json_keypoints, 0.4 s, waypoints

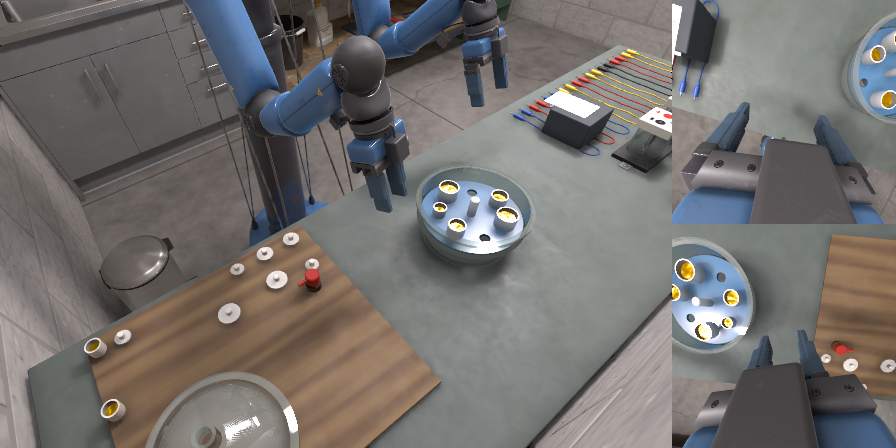R 566 -215 195, 31 2 -95, 12 -99 1, 38. L 508 209 184, 39 0 -92, 0 -100 0, 94. Base. Camera 850 -601 663, -49 44 -75, 71 70 -5
{"right": {"points": [528.1, -217.5, 308.7, 562.2, -185.7, 194.4, 569.0, -243.4, 195.1]}, "left": {"points": [461.6, 208.9, 294.2, 508.3, 151.9, 183.7, 508.4, 265.9, 183.7]}, "base": [0.0, 0.0, 0.000]}

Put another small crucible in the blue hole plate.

{"right": {"points": [502.3, -351.5, 292.3, 537.7, -328.9, 176.2, 530.0, -386.5, 177.2]}, "left": {"points": [461.7, 208.9, 294.2, 508.4, 151.9, 183.6, 508.5, 265.9, 183.7]}, "base": [0.1, 0.2, 0.000]}
